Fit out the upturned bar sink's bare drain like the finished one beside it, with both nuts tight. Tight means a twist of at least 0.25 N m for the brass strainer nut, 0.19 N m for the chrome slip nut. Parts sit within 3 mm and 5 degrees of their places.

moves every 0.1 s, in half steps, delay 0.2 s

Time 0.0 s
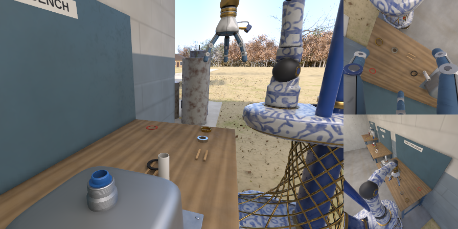C516 R553495438500600500468500405142t500418647i571541647m429541647e629424465

hold
R500494500
R500480500e500482500
R500464500e500464500
R500458500e500454500
R500464500e500458500
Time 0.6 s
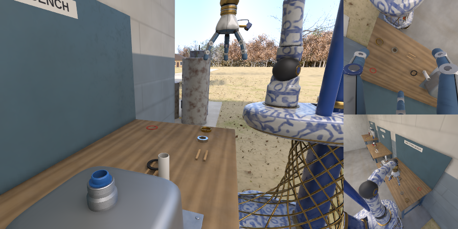C516 R553490438500600500468500405142t500418647i571541647m429541647e629420465

R500476500e500472500
hold
hold
hold
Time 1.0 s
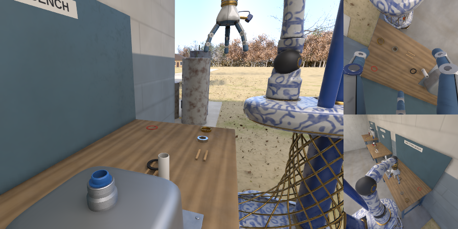C516 R553486438500600500468500405142t500418647i571541647m429541647e629414465

hold
hold
B500503498
B500507495
B500512492
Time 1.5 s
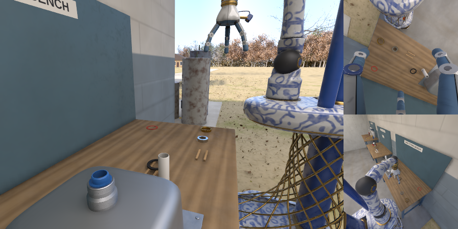C516 R553486438500600500468500405142t500418647i571541647m429541647e629415465

B500518489
R500500500 B500523486
B500528482
B500532479
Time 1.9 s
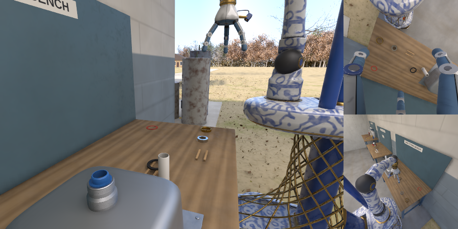C516 R549486433500600500465500406142t500418647i571541647m429541647e626415459

B501536476
B501539474
B501543472
B501546471
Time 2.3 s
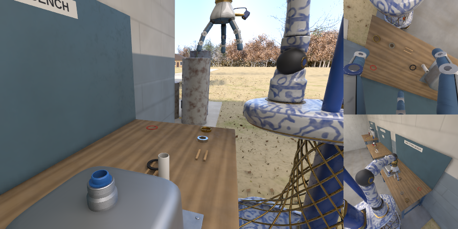C516 R543486427500600500459500409142t500418647i571541647m429541647e621415447

B501548469
B501550468
B501551467
B501552466
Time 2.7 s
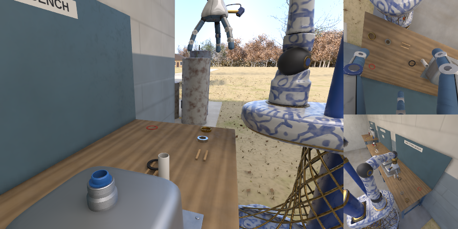C516 R534486418500600500451500413142t500418647i571541647m429541647e613415431

B501552466
B501552466
B501551467
B501550468
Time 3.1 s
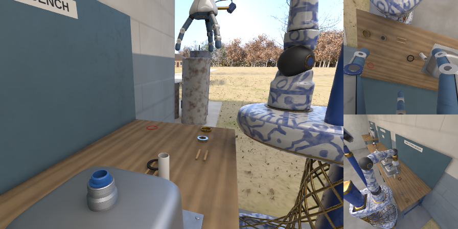C516 R521486408500600500442500419142t500418647i571541647m429541647e603415414

B501548470
B501545471
B501542473
B501539475
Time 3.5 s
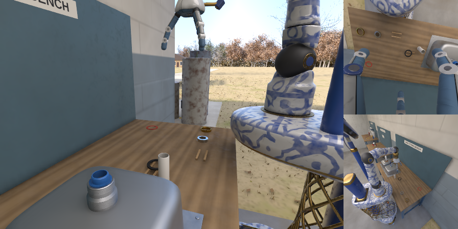C516 R509486401500600500435500424142t500418647i571541647m429541647e591415399

B501535477
B500530480
B500526483
B500521487
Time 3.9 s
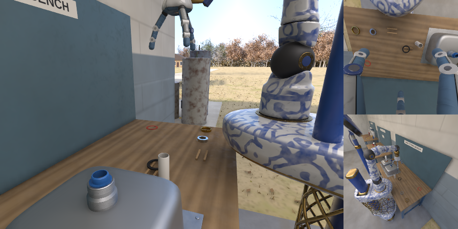C516 R502486397500600500431501428142t500418647i571541647m429541647e582415389

B500516490
B500511493
B500506496
hold
